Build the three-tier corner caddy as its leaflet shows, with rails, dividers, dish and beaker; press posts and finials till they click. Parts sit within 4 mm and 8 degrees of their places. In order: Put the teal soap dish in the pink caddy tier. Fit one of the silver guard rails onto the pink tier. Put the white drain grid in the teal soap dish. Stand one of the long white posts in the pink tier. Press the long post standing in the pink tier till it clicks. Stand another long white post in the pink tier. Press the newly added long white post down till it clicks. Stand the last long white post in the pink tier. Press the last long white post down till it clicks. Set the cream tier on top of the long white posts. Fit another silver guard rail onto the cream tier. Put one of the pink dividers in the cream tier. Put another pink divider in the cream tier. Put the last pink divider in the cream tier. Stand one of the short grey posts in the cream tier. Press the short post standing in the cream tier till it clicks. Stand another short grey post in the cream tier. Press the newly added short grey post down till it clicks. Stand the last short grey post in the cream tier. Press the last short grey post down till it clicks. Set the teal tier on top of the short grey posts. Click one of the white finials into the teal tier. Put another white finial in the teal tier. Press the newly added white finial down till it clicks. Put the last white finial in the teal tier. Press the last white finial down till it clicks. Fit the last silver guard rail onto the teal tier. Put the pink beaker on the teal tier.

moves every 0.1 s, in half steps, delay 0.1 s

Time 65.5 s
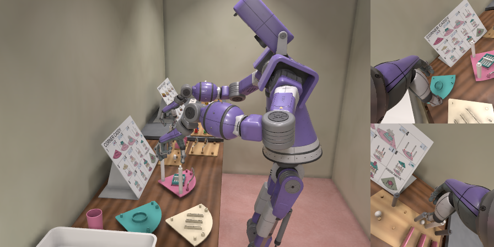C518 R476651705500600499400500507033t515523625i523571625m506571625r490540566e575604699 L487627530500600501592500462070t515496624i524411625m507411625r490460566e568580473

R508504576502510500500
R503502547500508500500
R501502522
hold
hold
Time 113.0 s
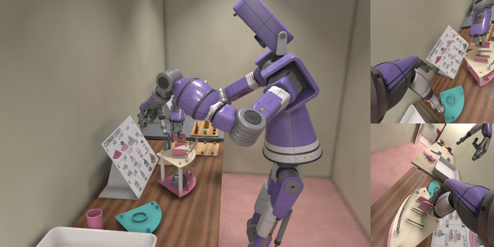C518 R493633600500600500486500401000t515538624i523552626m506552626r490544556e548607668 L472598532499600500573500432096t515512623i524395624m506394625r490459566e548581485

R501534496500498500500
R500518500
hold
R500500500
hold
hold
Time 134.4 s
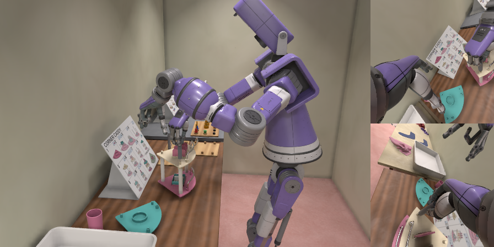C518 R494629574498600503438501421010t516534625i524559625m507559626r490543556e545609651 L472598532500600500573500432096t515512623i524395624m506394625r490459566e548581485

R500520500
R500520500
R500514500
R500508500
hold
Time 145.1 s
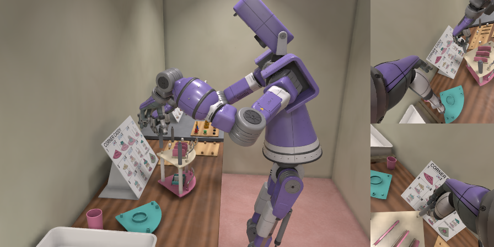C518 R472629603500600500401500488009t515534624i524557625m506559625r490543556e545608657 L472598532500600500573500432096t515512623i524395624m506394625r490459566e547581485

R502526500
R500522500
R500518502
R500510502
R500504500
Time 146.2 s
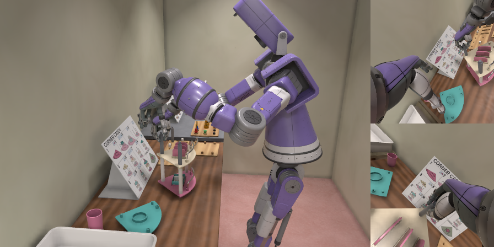C518 R472635603499600500401499488012t515532625i524558625m506559626r490543556e547611657 L472597532500600500573500432096t515512623i524395624m506394625r490459566e547581485

R500482500502500500500t500498500i500503500m500503500
R500460500t500498500i500503500m500503500
R500446498t500492500i500509500m500508500r500499504
R496446499t500494500r500499505
R481462498r500499506
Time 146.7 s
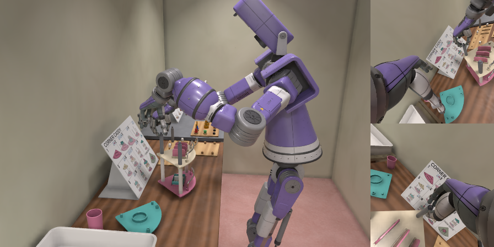C518 R472625603499600501401500488026t515526625i524566625m506567626r490542559e544607656 L472597532500600500573500432096t515512623i524395624m506394625r490459566e547581485

R470486497r500499506
R473506498r500499505
R481516498m501500500
R492522500
R498530500t500499500
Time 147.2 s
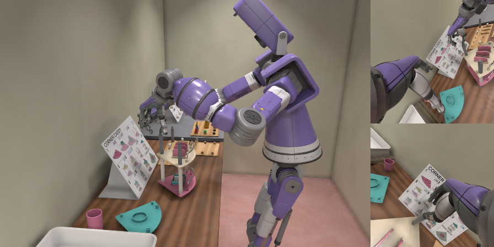C518 R466625602499600501401499488028t515526624i524569625m506569626r490540565e542604653 L472597532500600500573500432096t515512623i524395624m506394625r490459566e548581485

hold
R501526504t501496501
Rt501495502
Rt501494502
R501520504
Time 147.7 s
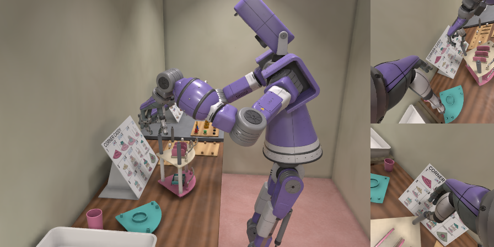C518 R466625602500600500401500488027t514527623i524569625m507569626r490540566e542604653 L472598532500600500573500432096t515512623i524395624m506394625r490459566e548581485

R500502502t502494502
R499482504t502494502
R499470515500502502500
R502466528499506502500t501500500i499502500m500501500
R506488552499510502500t499502499
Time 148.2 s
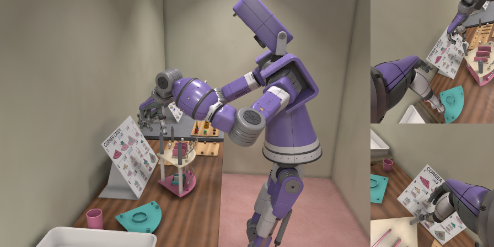C518 R466620605500600501401500490034t516520625i524569625m507569626r490540566e541602655 L471597532500600500573500432096t515512623i524395624m506394625r490459566e547581485

R509516574500512500500t499503499
R508532597500516500500e533518564
R510536613500518500500
R512538620500520500500
R513538616500520498500
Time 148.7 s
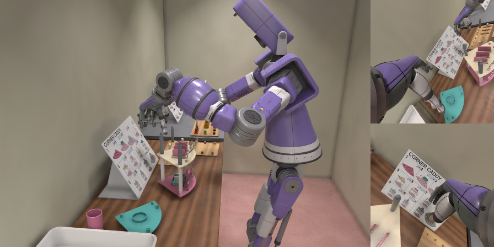C518 R469626629499600500400499503033t515523624i523571625m507570626r490540566e548606668 L472597532500600500573500432096t515512623i524395624m506394625r490459566e548581485

R511538619500520498500
R511538619500520500500
R511538619502520500500
R511538619502520500500
R513536616500520500500e541496546
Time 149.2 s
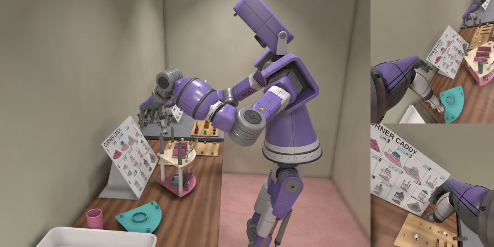C518 R472637665500600500403500524033t515523624i523571625m507570626r490540566e563610686 L472597532500600500573500432096t515512623i524395624m506394625r490459566e548581485

R513536616500520500500e539492542
R511538619500520500500
R511538619500520500500
R513538618500520500500
R511538619502520500500
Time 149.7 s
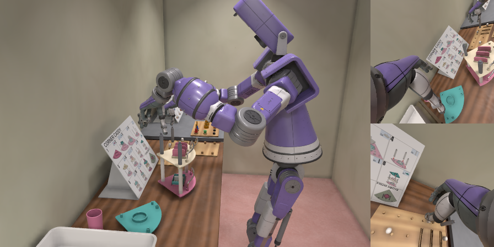C518 R476647697500600500409500542033t515523624i523571625m507570626r490540566e572608695 L472597532500600500573500432096t515512623i524395624m506394625r490459566e548581485

R511536619502520500500
R511536619500520502500
R512536612500520502500
R510532603502518500500
R507524574502512500500
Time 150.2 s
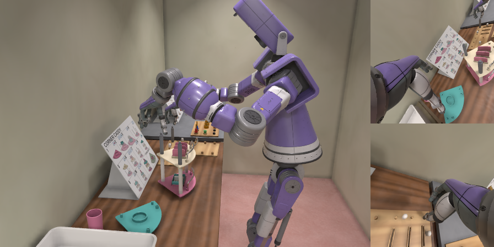C518 R479657729500600500419501558033t515523624i523571625m507570626r490540566e571605696 L472597532500600500573500432096t515512623i524395624m506394625r490459566e548581485

R505516548502508501500
R502508524
R499500506500502500500
hold
hold
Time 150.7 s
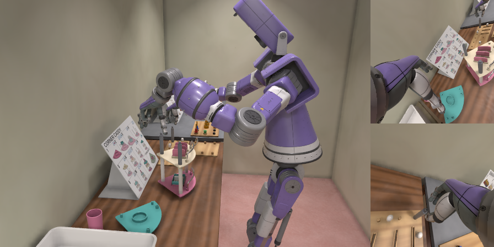C518 R479659735500600500421500561033t515523624i523571625m507570626r490540566e569603696 L472597532500600500573500432096t515512623i524395624m506394625r490459566e548581485

hold
R500520498
R500540498
R500552498
R500556498502500501500t500503500i500497500m500496500
R500548498t500505500i500495500m500494500
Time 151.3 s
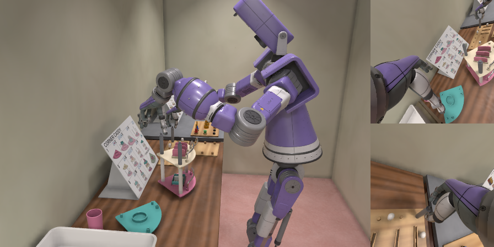C518 R479668735500600500421500561033t515523624i523571625m507570626r490540566e567606692 L472598532500600500573500432096t515512623i524395624m506394625r490459566e547581485

R500534500t500505500i500495500
R500516500t500505500i500495500m500494500
Rt500505500i500495500m500494500
Ri500495500m500494500
Rt500504500i500494500m500494500
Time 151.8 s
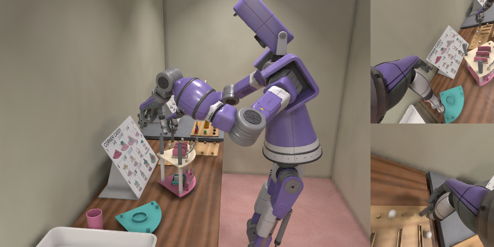C518 R479674735500600501421499561017t515530624i523563626m507561626r490540566e565606691 L472597532500600500573500432096t515512623i524395624m506394625r490459566e547581485

Rt499500500i500494500m500499499
Ri500494500
Ri500494500
Ri500494500
Rt501507498i500498498m499497499
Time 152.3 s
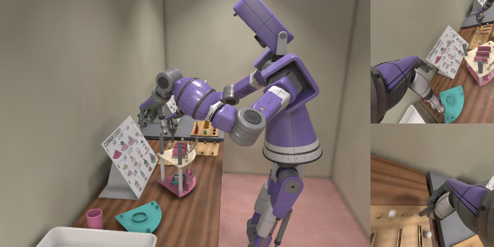C518 R479674735500600501421499561013t515529625i524555626m507559625r490540566e565606691 L472598532500600500573500432096t515512623i524395624m506394625r490459566e547581485

R500490500t502512497i499497498m499496499r500500497
R500478500i499498498
R500464500i499496498m500496498r500500497
R501452498i499495498m500495498r500500497
R502444483500496500500e529490526
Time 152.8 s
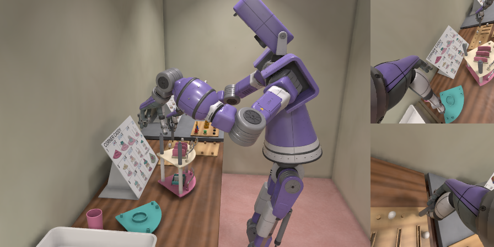C518 R479668735500600501421499561010t516532624i524556625m506559625r490541562e568606694 L472598532500600500573500432096t515512623i524395624m506394625r490459566e547581485

R506442466500492500500t500510497m500495498r500500497e535494529
R514452437498486499500r500501497
R519462413498482499500t500512497i498494498m500494498
R520462399500480498500t501513496i498493498m500493497r500501497
R522462390500478498500
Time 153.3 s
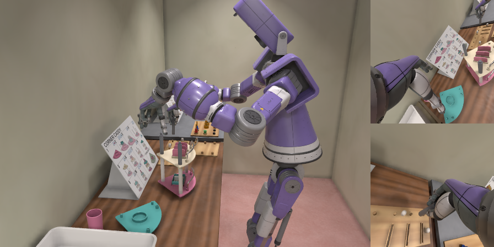C518 R482654719500600501414499552010t515533624i524556625m506559625r490541558e580607699 L472598532500600500573500432096t515512623i524395624m506394625r490459566e547581485

R523462386498476499500i499493497r500501498
R522460382498474499500t501513496
R522460384498476499500
R522460384498476499500
R522460384498476499500e488502494
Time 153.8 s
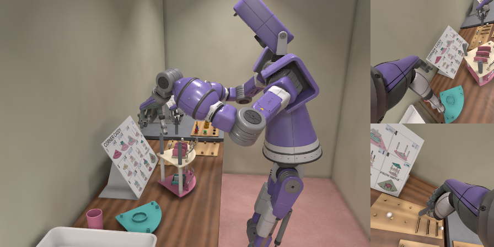C518 R489643687500600501405499532009t515533624i524555625m507559625r490543556e583609700 L472598532500600500573500432096t515512623i524395624m506394625r490459566e547581485

R521460386500476500500
R520458384500476500500
R520460384498476499500
R522460382498476499500
R523460386500476498500i498494498m499492496r500501500
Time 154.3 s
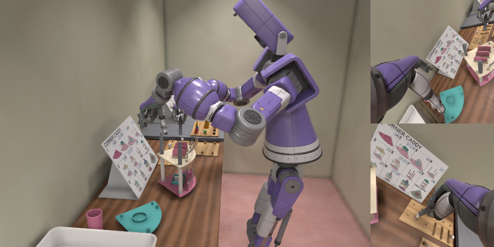C518 R495632656499600501400499510009t515533624i524555625m507559625r490543556e575611694 L472597532500600500573500432096t515512623i524395624m506394625r490459566e547581485

R521460388500476498500
R521462395500478498500
R518472410498482500500t500511497i499495498m500493497
R513490431498486500500t501513496i499494498
R507512461500490498500m500492497
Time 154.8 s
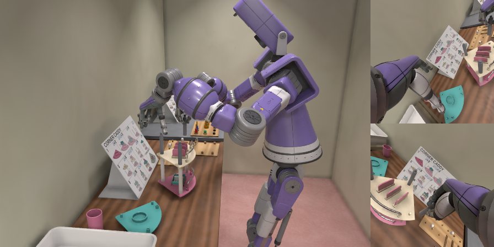C518 R500623630499600501400499491009t515533624i524555625m506558625r490543556e565612684 L472598532500600500573500432096t515512623i524395624m506394625r490459566e547581485

R502528483t500509498i499496499m500494498
R501524496
hold
Rt500510497m499494497
hold
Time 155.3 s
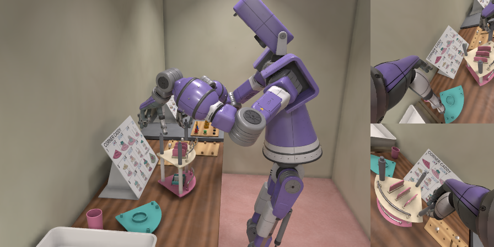C518 R501627624500600501401500487010t515532625i524555625m507559625r490543556e564615681 L472597532500600500573500432096t515512623i524395624m506394625r490459566e547581485

R500500500
hold
hold
R500508498504500499500
R497518497506500501500
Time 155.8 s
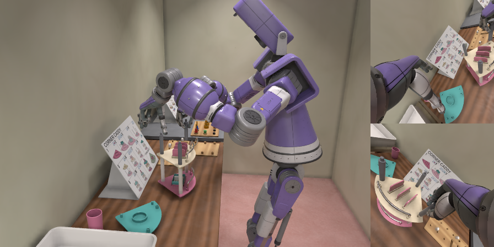C518 R501627624500600501401500487010t515532624i524555625m506558625r490543556e564615681 L472598532500600500573500432096t515512623i524395624m506394625r490459566e547581485

R497524497506500501500
R500524500502500500500
R500522500
R500518500
R500510500
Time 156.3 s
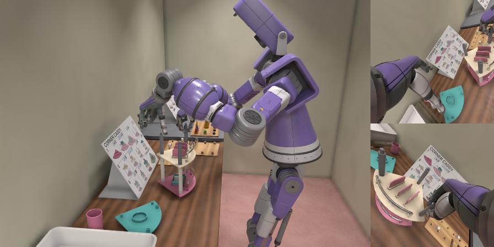C518 R501634624500600504401501487010t515532624i524555625m506558625r490543556e566616681 L472597532500600500573500432096t515512623i524395624m506394625r490459566e547581485

hold
hold
R500504500t500507498i499497499m500495498
R500508500t500502499i500499499m500498499
Rt500499500i500501500m500501500
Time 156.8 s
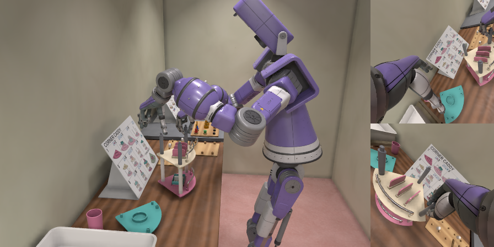C518 R501635624500600504401501487010t515532624i524555625m506558625r490543556e567617681 L472597532500600500573500432096t515512623i524395624m506394625r490459566e547581485

R500500500t500499500i500502500m500502500
R500480500t500499500i500502500m500502500e489488505
R500458500t500498500i500503500m500502500
R500446500t500495500i500507500m500505500r500499501
R496446501t500493500i500512500m500508500r500498505
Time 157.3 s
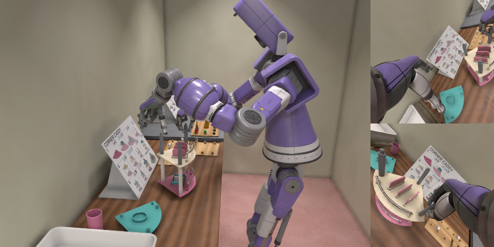C518 R501631624500600504401501487015t515530624i524558625m506561625r490543556e564615681 L472597532500600500573500432096t515512623i524395624m506394625r490459566e547581485

R483464498t500495500r500499505
R470486497t500498500r500499505
R473506498r500499505
R482516500r500499504
R492522500r500499504
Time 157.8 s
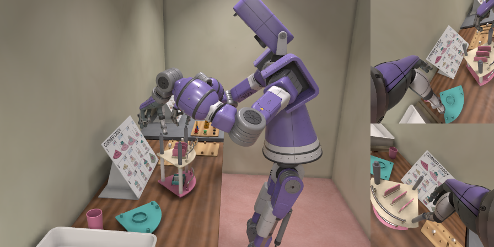C518 R495624624501600504401501487030t515524624i524569625m506569625r490541563e559611679 L471598532500600500573500432096t515512623i524395624m506394625r490459566e547581485

R500528500
R502528500
Rt502500501
R499526502t503500501
Rt504500501
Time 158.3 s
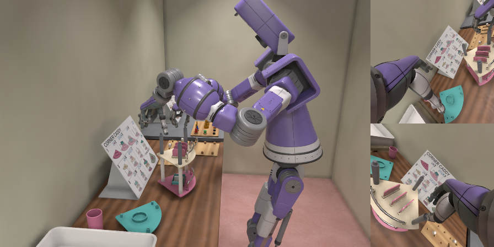C518 R495625623501600504401501487030t513524624i524569625m506569625r490540566e559612678 L472598531500600500573500432096t515512623i524395624m506394625r490459566e548581485

R501522504 L496500501t500496501i500503501m500503500
R501502504t505500501 L485512497500498500500t500490501i500509501m500508500
R499476504 L470530493500496500500t500488501i500512501m500512500
R502442516 L454552488500494500500t500494501m500505500
R508418533t499500500 L447574484500492500500i500502499m500505500
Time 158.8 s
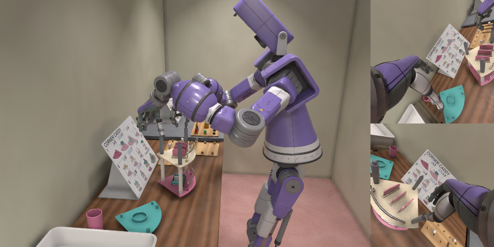C518 R495621624501600504401502487030t517524625i524570625m506569625r490540566e556609679 L467603531500600500575500433084t515503624i524405626m506403625r490459566e546584487

R517430564498500500500t498500500 L447592484500492502500i500500499m500503500
R521450590e534468568 L454602486500494502500
R525460609498500500500e556454592 L465608492500496500500t500501499
R528460619496500501500e571452594 L474616494498496500500t500498499
R529464614 L487620497t500499500i500501501m500501500
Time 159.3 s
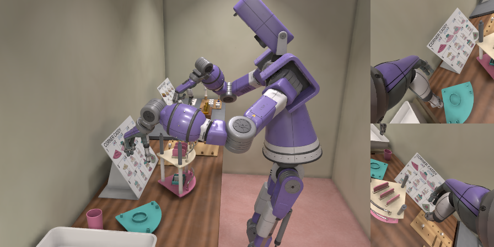C518 R500605647500600503401500487030t516524625i524570625m506569625r490540566e567598698 L455629527501600501578500438081t515503625i524407625m506407625r490459566e543593494

R526466603498500499500 L496618499t500493501i500504501m500504500r500500499
R518472578 L500616498t500499500i500501500m500501500r500500501
R512484551498500500500 L500614500i500499500m500499500
R504494526 L500612500
R500498508 L500598500
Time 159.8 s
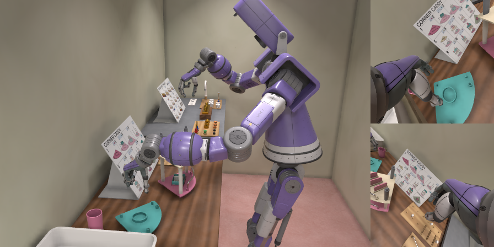C518 R506598668499600500401499487030t515524625i524570625m506569625r490540566e579593707 L454658527500600500579500438076t515499625i524408625m506408625r490460566e544603500

L500572500
L500546500
L500524500
hold
hold
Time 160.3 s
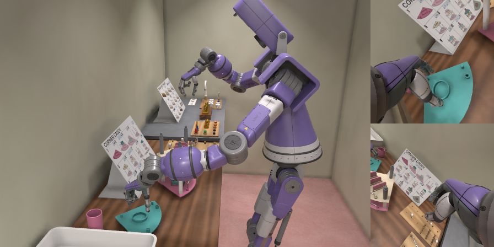C518 R506597669499600500401499487030t515524625i524570625m506569625r490540566e579593708 L454675527500600500579500438078t515500625i524407626m506407625r490459566e542608507

hold
R500502500
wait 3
L502516500500498500500
L502532500
L500544500
